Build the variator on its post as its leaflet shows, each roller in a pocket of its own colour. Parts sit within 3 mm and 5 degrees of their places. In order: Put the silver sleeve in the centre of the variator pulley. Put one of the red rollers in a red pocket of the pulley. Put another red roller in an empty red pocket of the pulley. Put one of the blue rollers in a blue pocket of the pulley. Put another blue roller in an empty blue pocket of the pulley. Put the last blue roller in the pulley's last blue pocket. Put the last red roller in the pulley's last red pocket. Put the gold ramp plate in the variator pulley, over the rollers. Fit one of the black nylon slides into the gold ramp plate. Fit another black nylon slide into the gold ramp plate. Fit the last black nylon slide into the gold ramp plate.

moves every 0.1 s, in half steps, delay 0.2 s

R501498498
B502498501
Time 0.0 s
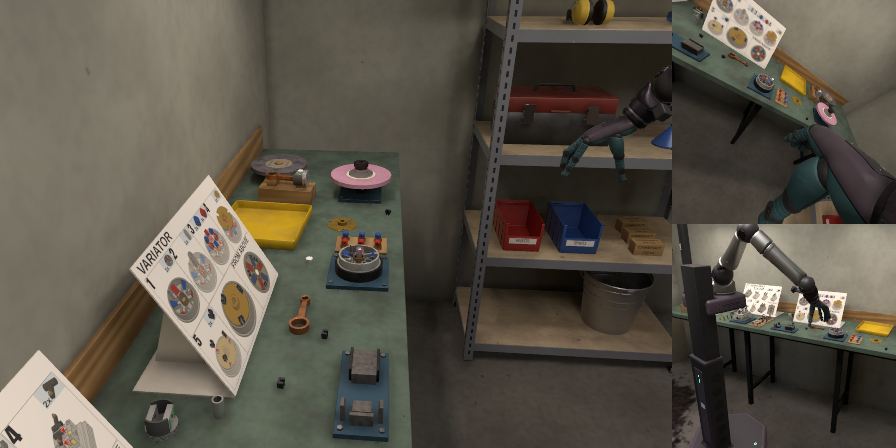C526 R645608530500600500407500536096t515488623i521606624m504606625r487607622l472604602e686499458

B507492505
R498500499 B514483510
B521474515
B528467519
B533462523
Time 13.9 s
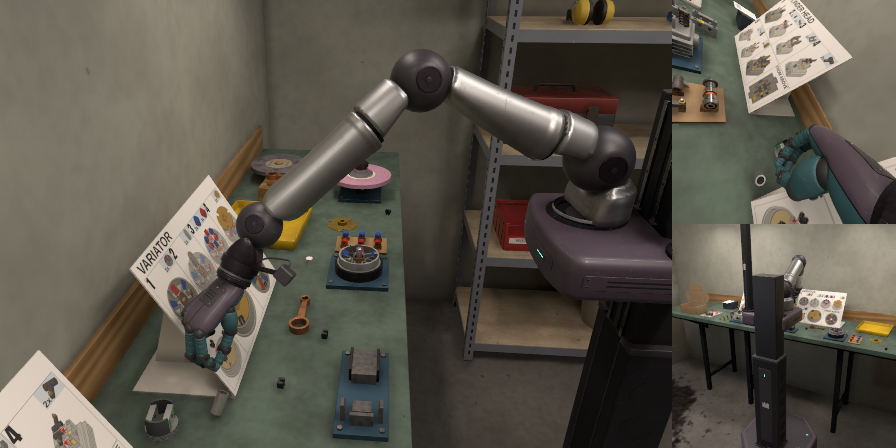C526 R451645424500600500420500440000t516544620i522554623m506553622r490542557l479541552e537538466

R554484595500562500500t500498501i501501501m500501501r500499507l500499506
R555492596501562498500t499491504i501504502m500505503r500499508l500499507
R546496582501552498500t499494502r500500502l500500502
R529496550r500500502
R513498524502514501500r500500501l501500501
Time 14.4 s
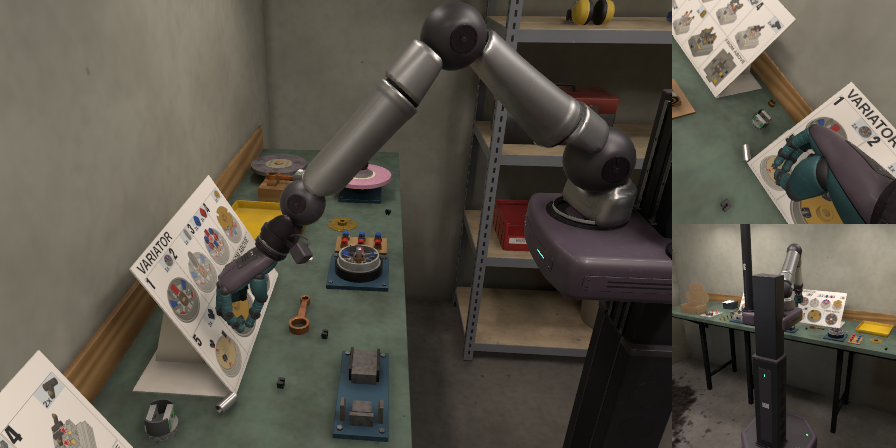C526 R461641443500600499402500479006t515537624i524558625m506558625r490540565l478539559e546524461

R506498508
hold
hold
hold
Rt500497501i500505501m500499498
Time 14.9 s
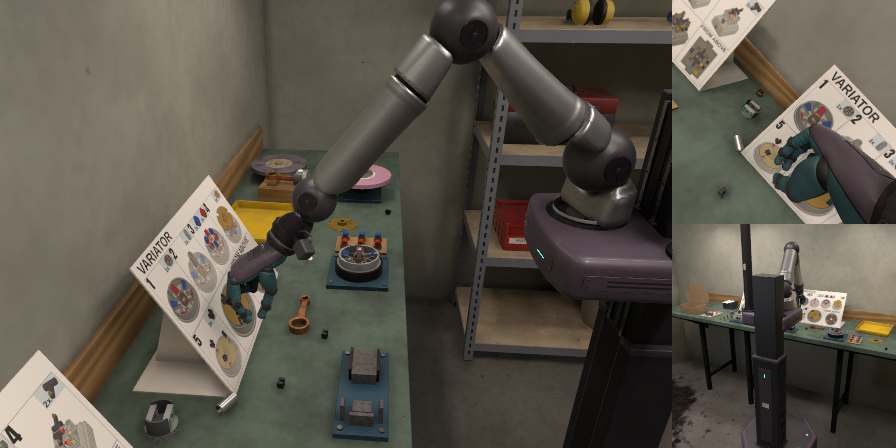C526 R463641446500600500401500485009t515535624i524558626m506559626r490540566l479539560e547523459

Rt500485503i499519503m499489488
Rt500470502i498534502m499482469
Rt501464499i493537498m500487460
Rt501467496i494528495m501497463
Ri494515496
Rt500489498i497507498m500502491
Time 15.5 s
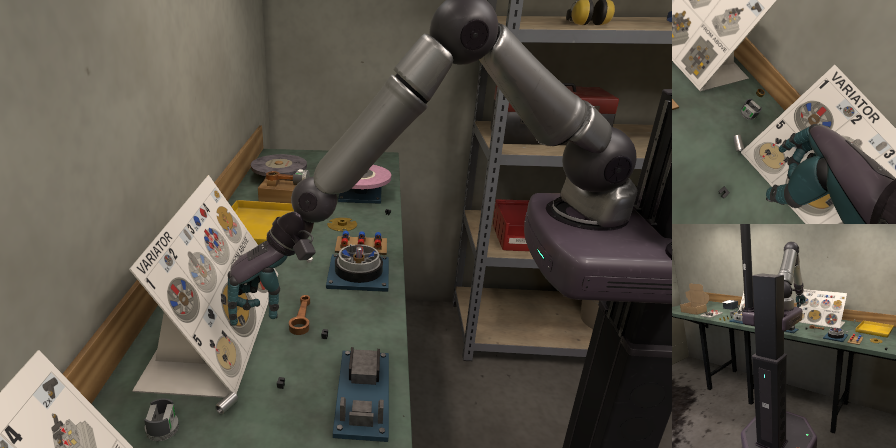C526 R463641446500600500401500485050t515503626i519595627m505541589r490540566l479539560e547523459

hold
Rt499503501i499495501
R501502492504504501500t500512502i500488502
R497506478509508503500t500515501i500488501
R492510461518514504500t500513500i500493499
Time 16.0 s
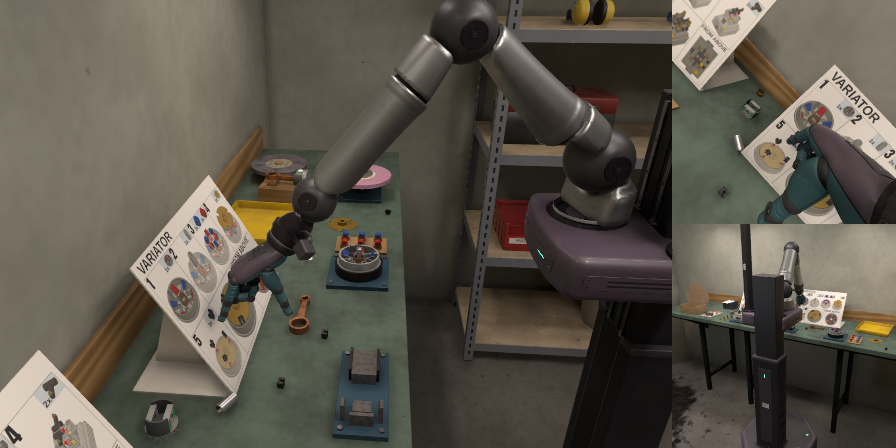C526 R463641446500600500401500485068t515489623i515601625m506544575r490540566l479539560e548523457

R488512449523516506500t500510499
R484510442525518507500t500512500i500493499
R483510439527520507500t500514500i500489500
R484510437527520507500t500513500i500488500
R482510436529518508500t500510500i500488500
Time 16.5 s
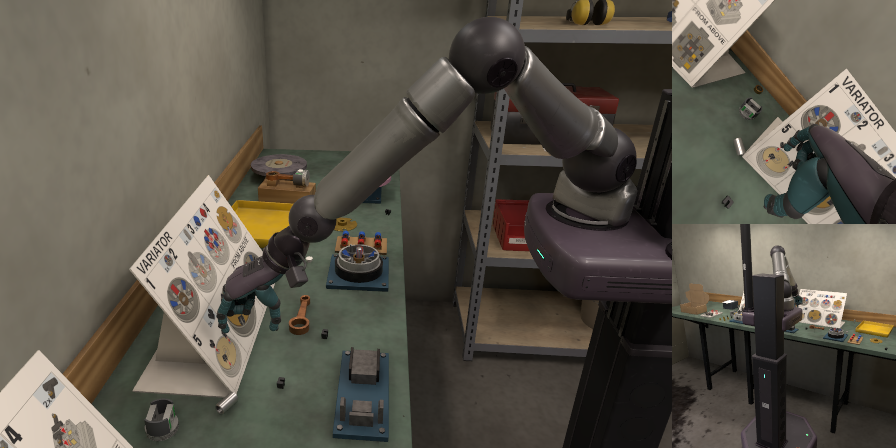C526 R460644438499599514400499496041t515510624i515587625m506544574r490540566l479539560e554535423

R482514436530518506500t500504500
R483518441530518506500t500502500m500500499r500500499l500500499
R483526445528520504500t500502500i500495500m501500500r500499500
R483534452528520504500t500503500r500499500
R482542460529520502500t500504499i500495499r500500501
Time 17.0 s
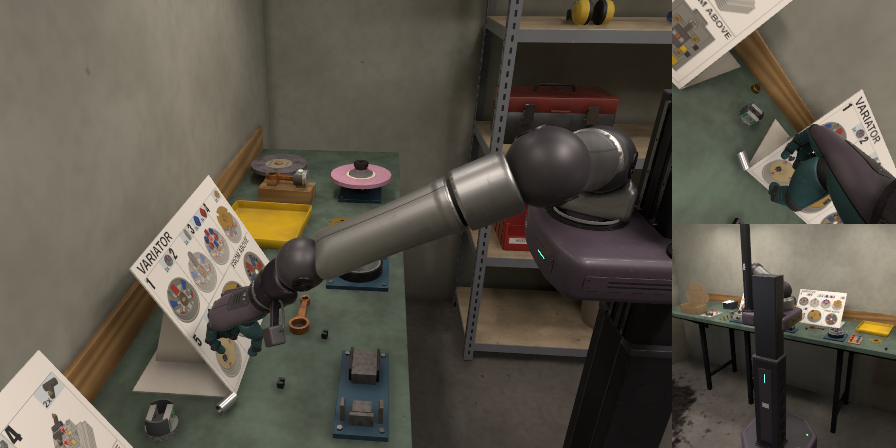C526 R456648425498594533401495509022t515521624i515573626m506544574r490540566l479539559e566565398

R483550471527520501500t500501500i500499500l500500501
R484556486528520499500t500503499i500496499m499500500r500501500l500500501
R488560498528520499500t500509498i501490498m499500497r500500497l500500498
R491560507522516499500t500501500i500499500m499500500r500500499l501500500
R493556513515510501500t499498501i499504501m500500501
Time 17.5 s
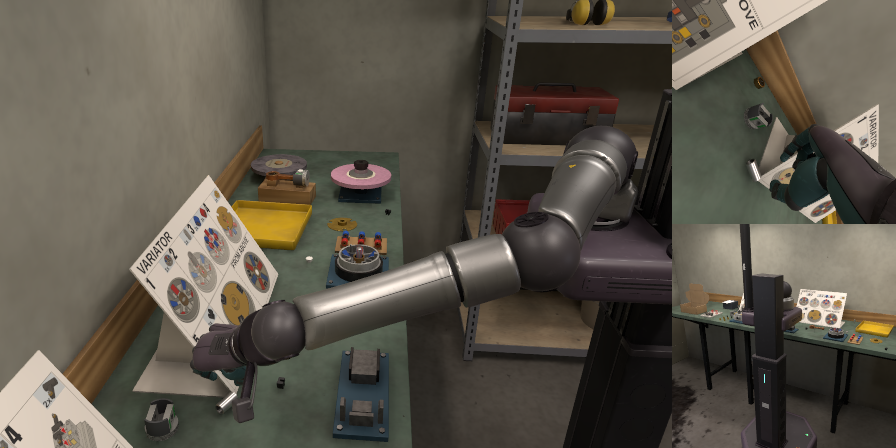C526 R452657419504585552403491522016t515525624i515568625m506544574r490540566l479539560e561590401

R496540511r500500502l500500501
Rt500497501r500500501
R501506504
hold
hold
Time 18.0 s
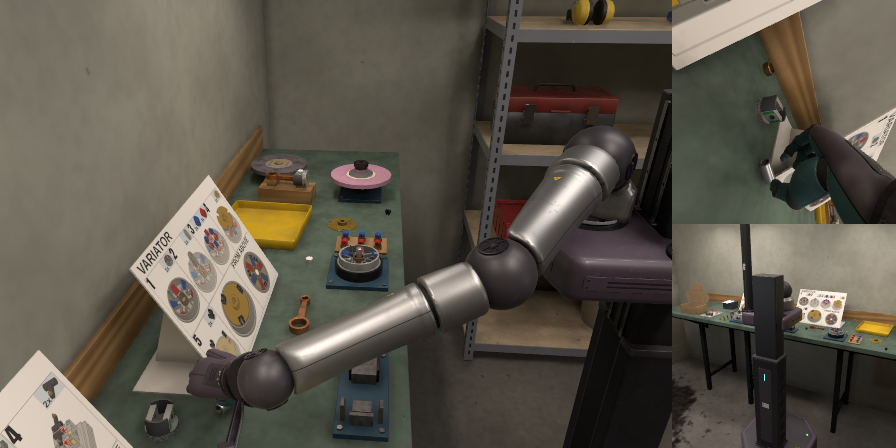C526 R451666421507581559404489527017t515525624i515569625m506544574r490540566l478539559e556598408

R497510508501500498500
R495522513
R495530515
R497530514
R500524506
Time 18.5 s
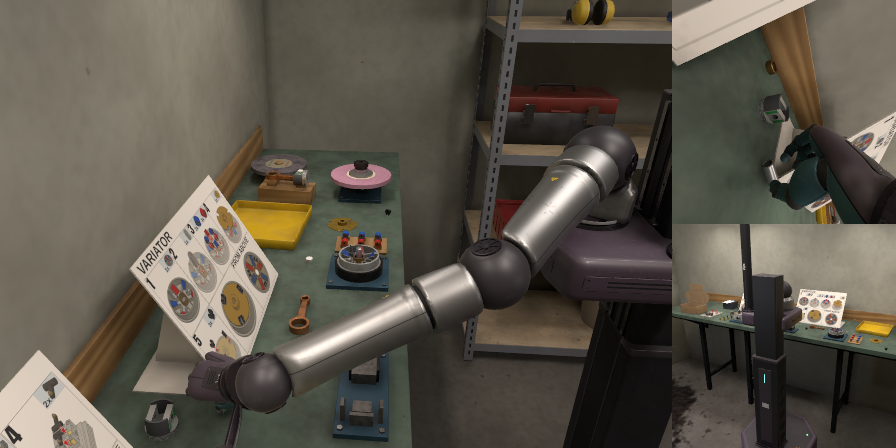C526 R450669422508580559404490527017t515524625i515569625m506544574r490540566l478539559e554600411

R502520505
R503514503
hold
hold
hold
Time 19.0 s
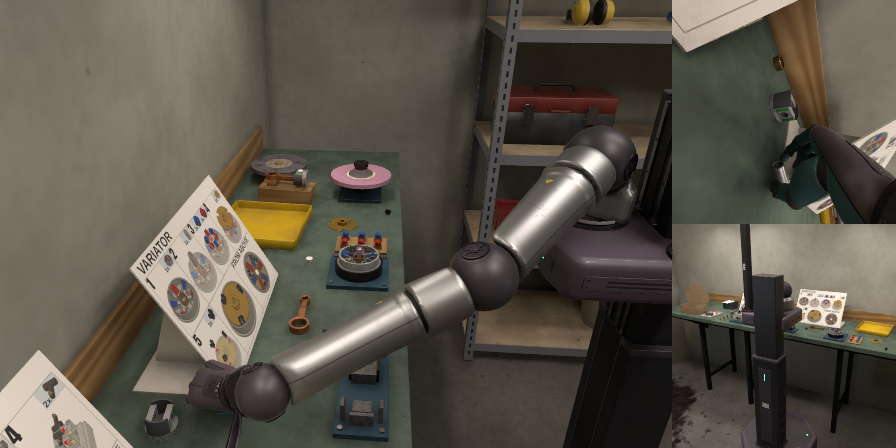C526 R449673422508580559404490527017t514525624i515569625m506544574r490540566l478539559e552602413

Rt502506500i500495500
hold
Rt502506500i500494500
Rt502502499i500498499
Rt503507498i501494498m500500499r500500499l501500499
Rt503511497i502490497m500500497r500500497l501500497
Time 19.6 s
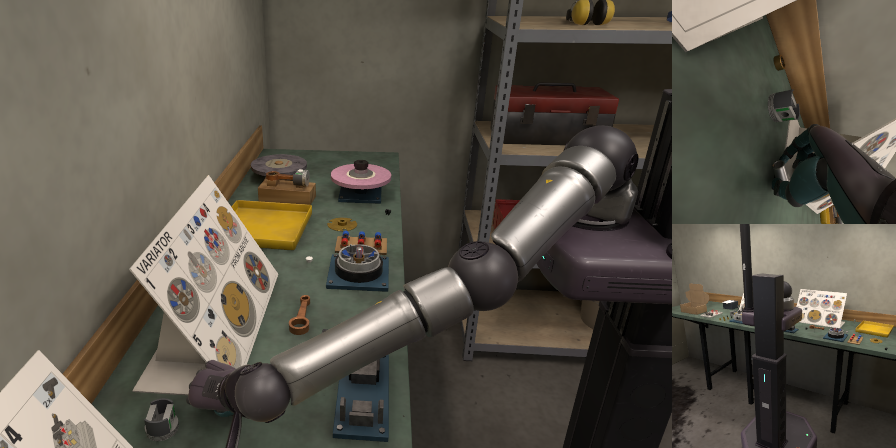C526 R449673423508580559404490527011t513529625i515564626m506544574r490540566l478539559e552602414

Rt503512497i502489497
Rm500500497r500500497
R504498501i501492498m500500497r500500497l501500498
R506490500m500500497l501501498
R511478500m500500497r500500497l500500498
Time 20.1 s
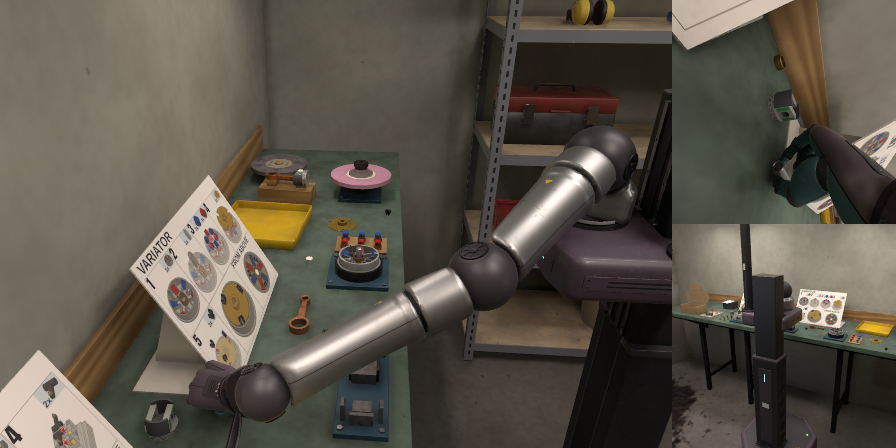C526 R449673423508580559404490527007t513531624i516560624m506544571r490540563l479539557e552602413

R524460498500498500500t502506499i500495499m500500497r500500497l500500498e542478451
R540446499500496500500t501503500i500498500m500500497r500501497l500500498
R568438507500494500500t500503500i500497499r500501499l500501499
R591438517500492500500r499502500
R609450538500492500500t500505499i501494499
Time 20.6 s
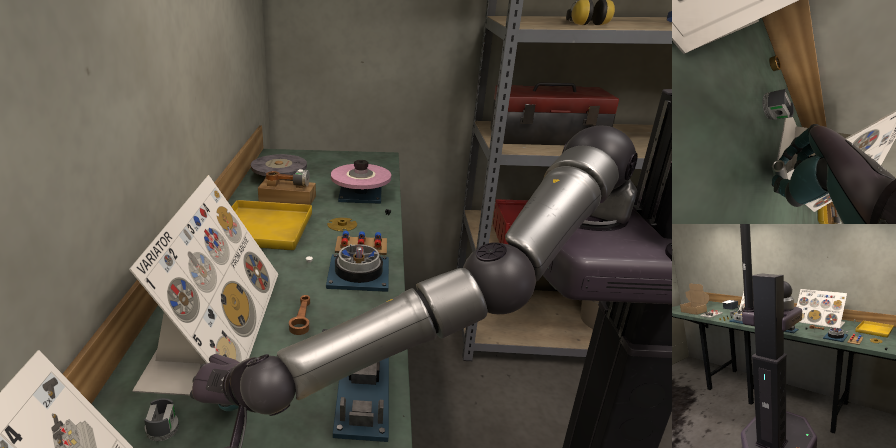C526 R453667422507580559404490525007t515531624i516562625m506544566r490540559l479540553e562597402

R616464562500490500500t500507498i501494498
R613480584500490500500t499505499i500496499
R605490598502490501500t500505499e581458463
R601494605502490501500m500500501e560456474
R598496607502492501500e545452482
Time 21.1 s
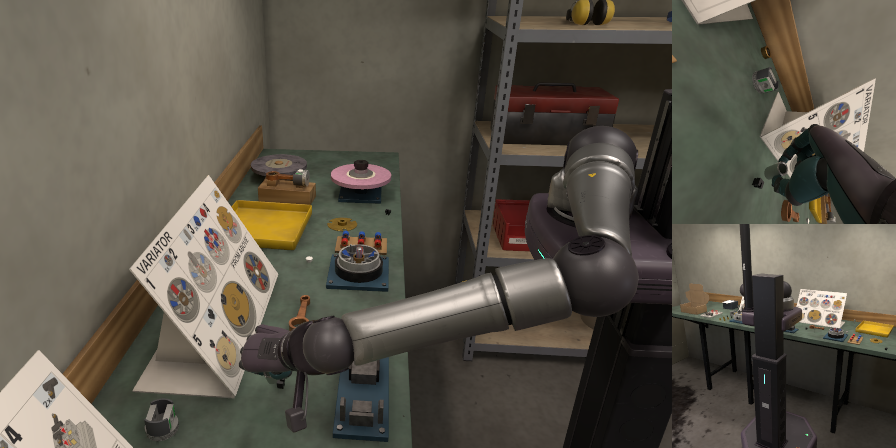C526 R474659432503581559402490518007t514531624i516562625m506544566r490542559l478540553e584585388

R598498607500492500500i501495499e527440490
R599498605500490500500
R599498605500490500500
R599500605501490498500
R596500606501490498500
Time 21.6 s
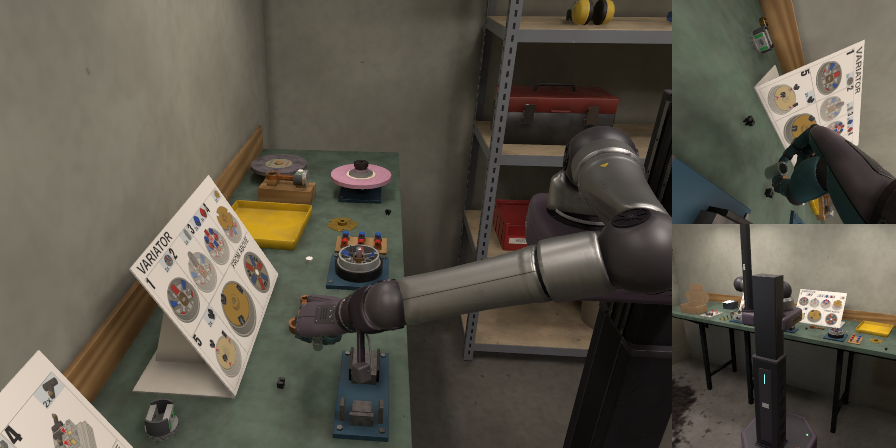C526 R494659454498581559401489511007t514531624i516562625m506544566r490542559l478540553e589572386

R595504605500490500500
R588522594500490500500
R578542580500490500500
R555556553
R530558530500496500500
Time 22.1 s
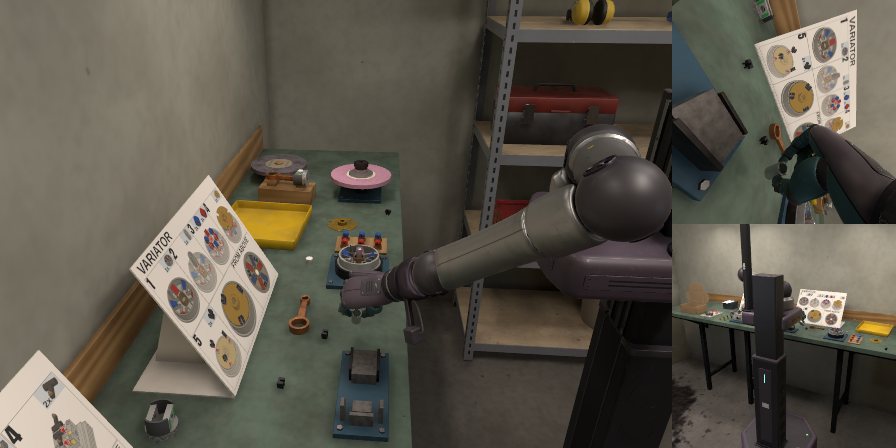C526 R513661475494581559401490504007t514531624i516562625m506544567r490542559l478540553e578562392

R511542510
R505524504
hold
hold
R501500503
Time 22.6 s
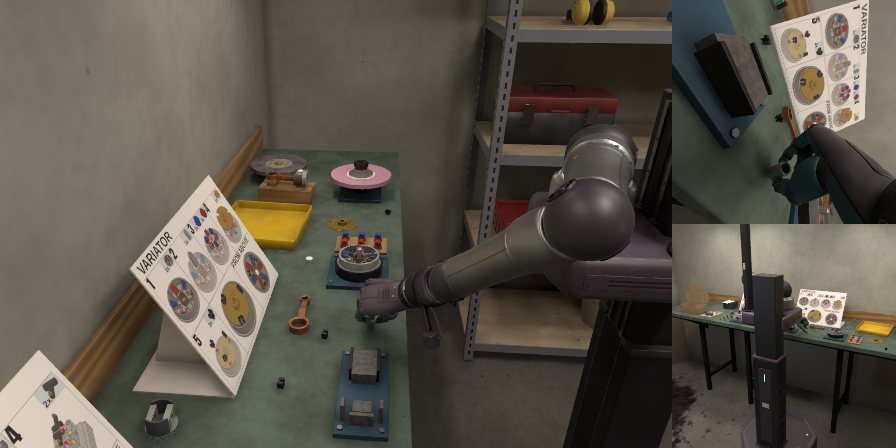C526 R518670479492581559401490501007t514531624i516562625m506544567r490542559l478540553e574570392

Rt499504499l500500501
hold
hold
Rt501504499
hold
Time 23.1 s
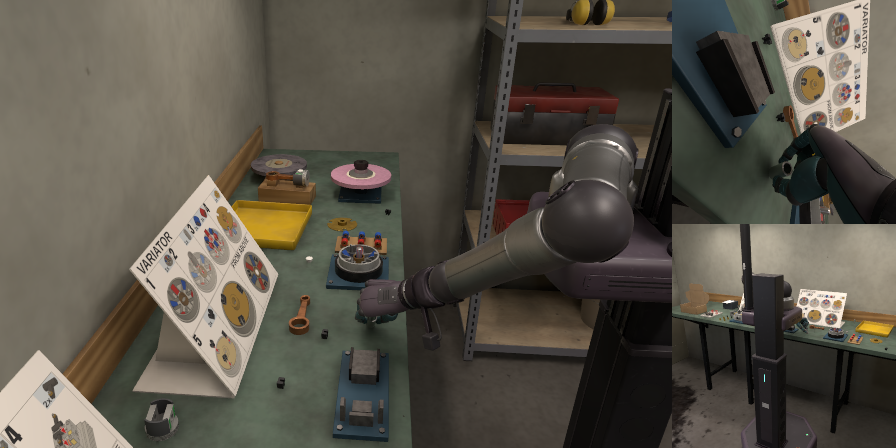C526 R518670480493581559401490501007t513531624i516562625m506544567r490542559l478541554e574570392

hold
R500500500
hold
hold
R501500503
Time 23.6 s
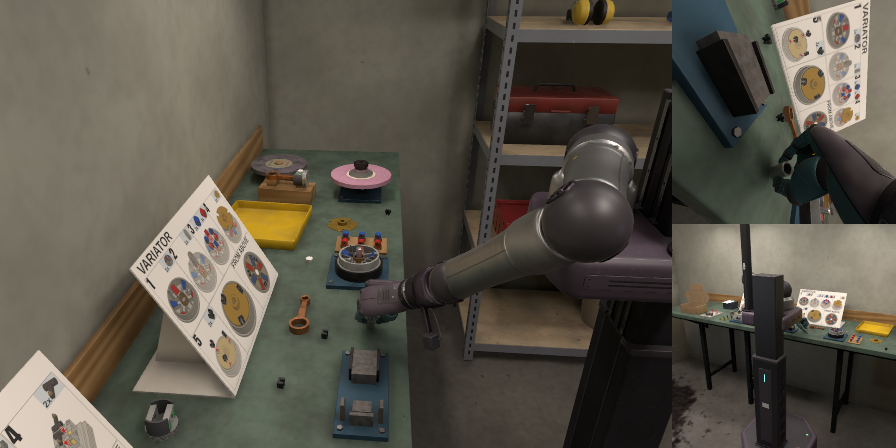C526 R518670479493581559401490501007t513531624i516562625m506544567r490542559l478541554e574570392

hold
hold
R503502497
R503504492
R502506488
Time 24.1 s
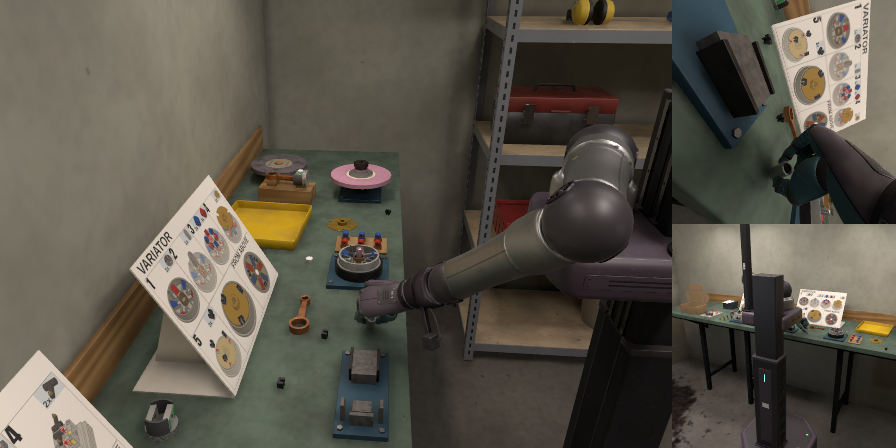C526 R518671479493581559401490501007t513531624i516562625m506544567r490542559l478541554e574570392

R502506488
R503508491
R503508491
R503510492
R503510492
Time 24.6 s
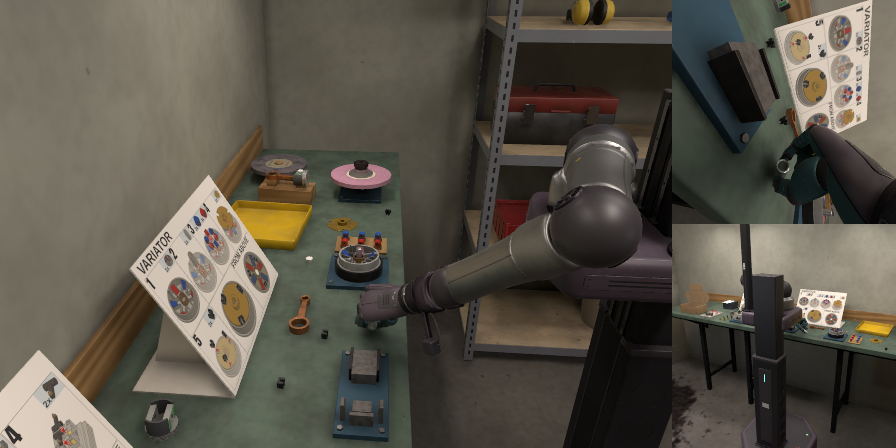C526 R518672477493581559401490501007t513531624i516562625m506544567r490542559l478541554e577572391

hold
hold
hold
Rt502503500i500496499
Rt501501500i500499500
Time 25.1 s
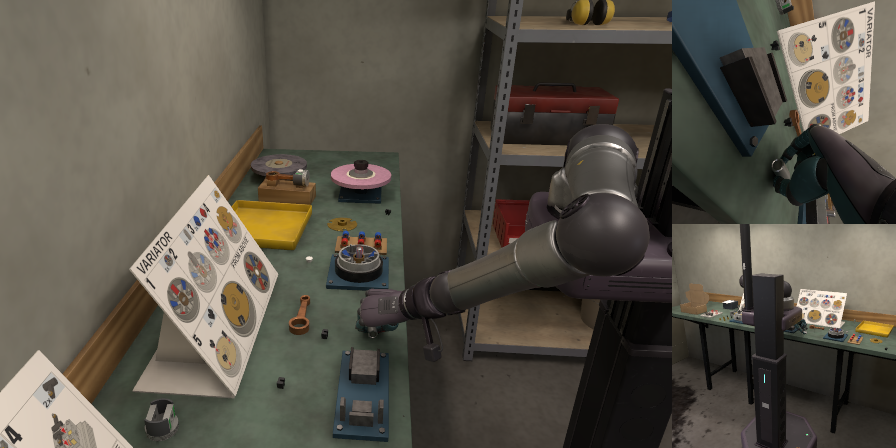C526 R518674476493581559401490501006t512531624i516562625m506544567r490542559l478541554e578573390

Rt500499500i500501500
Rt500496500i500503500
Rt500494500i500505500
Rt502492500i500506500m500500502r500499503l500500502
Rt504492501m500501504r500499505
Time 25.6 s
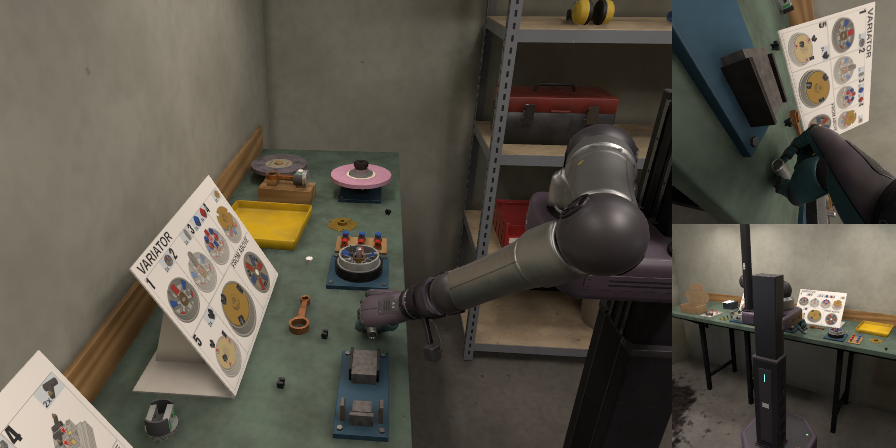C526 R518674476493581559401490501009t512530624i516564626m506544567r490542559l478541554e578573390

hold
Rt505495501i499500500m500501503r500499503l500500502
Rt505495501m500500502r500500502
R502502501497500501500t506495501m500500502r500500502
R503500503491498501500t507495501l501500501
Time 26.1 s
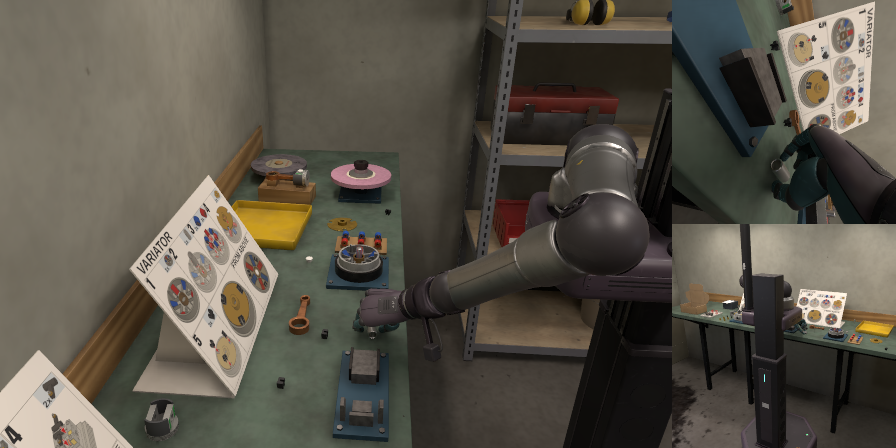C526 R518673476493581559401490501017t512525624i515569626m507545571r490540565l478540557e578573390

R502500505484498498500m500500502
R503498510471496498500
R502498511463496498500t507496501m500499501l500499501
R502498513456496497500t507496501m500499501
R502498513453496496500t507496501
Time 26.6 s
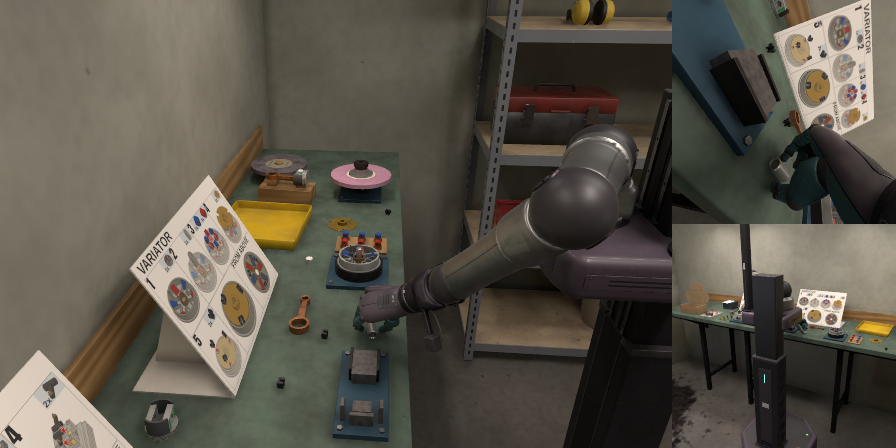C526 R518673476492587548400491501018t514524624i515569626m507544573r490540566l478540558e565563399

R502498511450496497500l501500501
R502498511450496497500l501500501
R502498511450496497500
R502500513451496495500
R502500513451494495500e445478644
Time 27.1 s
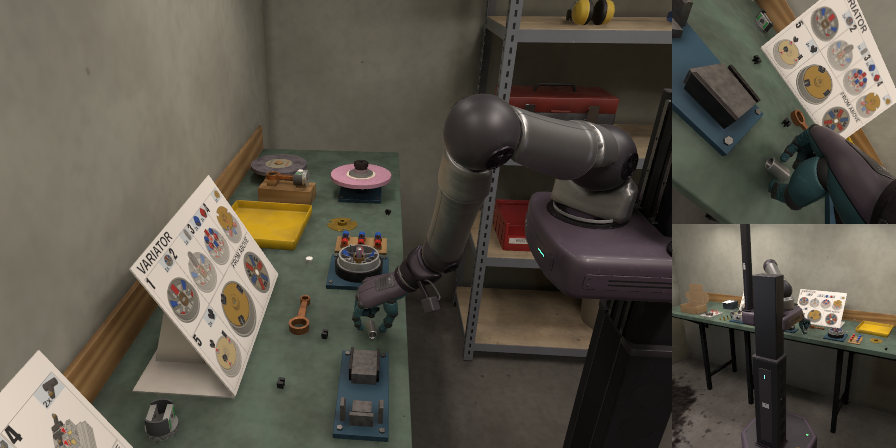C526 R518673478494598517400494500018t517523625i515569626m507543574r490540566l479539560e544549426

R502500513451494495500t502498500e455488639
R502500513450496497500t500499500e463498631
R501500515451496495500t499500500e469506625
R501502515453496496500t497502500
R502502513455496495500t496503500
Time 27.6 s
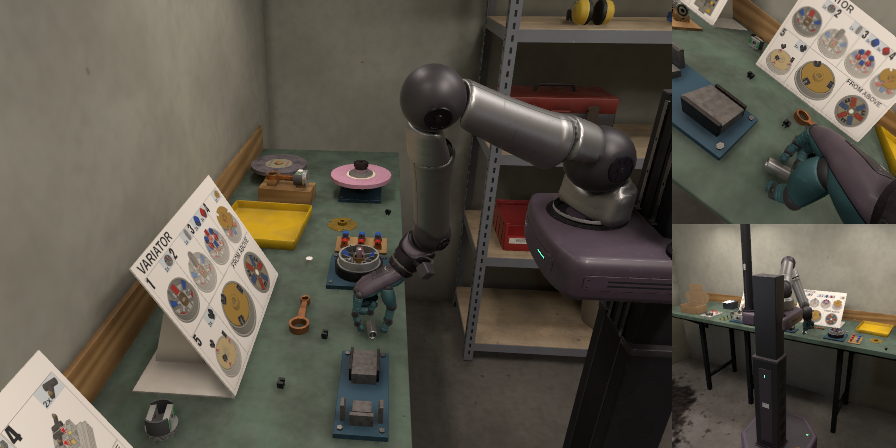C526 R518673479498598482400497498020t520521625i515569626m507543574r490540566l479539560e535546454

R502502511463496496500
R503502510472498496500t496502500
R502502507482498498500
Rt497501499
Rt497501499
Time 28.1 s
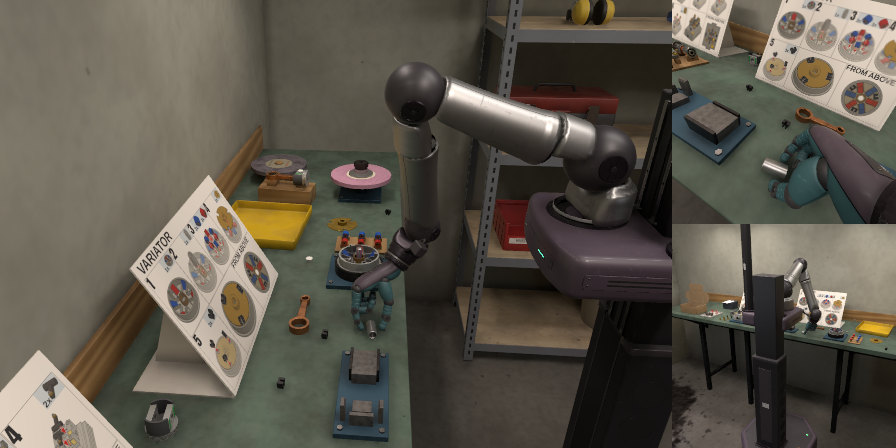C526 R518673480501591459400500497017t516524625i515569626m507543574r490540566l479539560e532549470

R502500501t497501499
hold
Rt498500500
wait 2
Rt500504501i500494500
hold
Rt500504500i500494500
hold
